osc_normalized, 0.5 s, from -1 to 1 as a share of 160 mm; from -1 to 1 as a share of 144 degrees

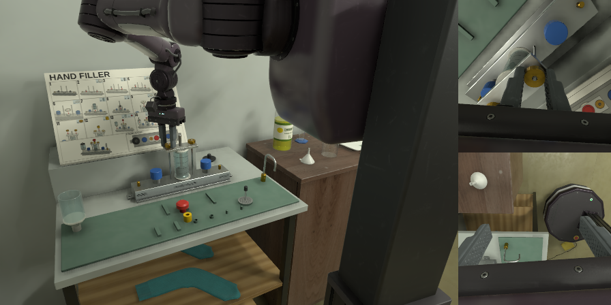R 420 -332 363, -1 0 -100, -96 -26 1, 110. L 550 282 171, 0 0 -100, 64 77 0, 24. Camera -404 382 531, 88 -28 -39, -31 -95 1

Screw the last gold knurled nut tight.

[0.000, 0.000, 0.000, 0.000, 0.000, 0.000, -1.00, 0.001, 0.000, 0.001, 0.000, 0.002, -0.342, 0.72]
